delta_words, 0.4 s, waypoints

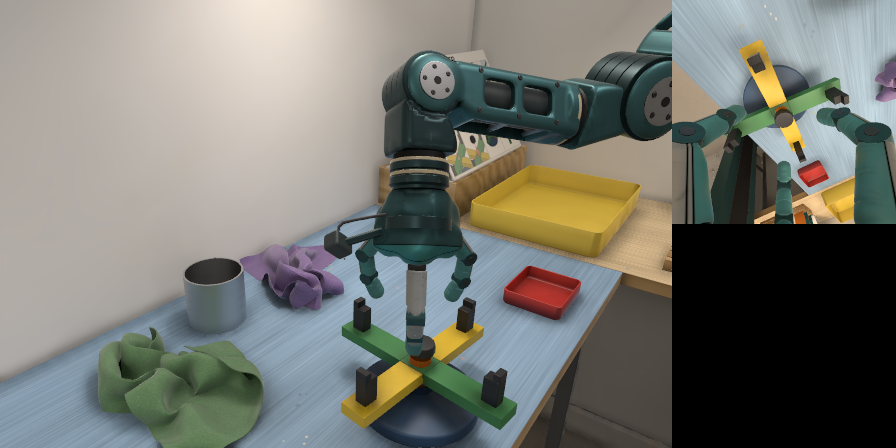R 91 322 518, 6 98 21, 12 -22 97, 90, tips 0 -58 153, 44 26 153, -44 26 153. Camera 487, 0 39 92, 100 0 0

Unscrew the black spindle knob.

R right 14 down 26 away 18 tipnear 2 cw 20 tipleft 2 close 11t500506500i492495499m508495499
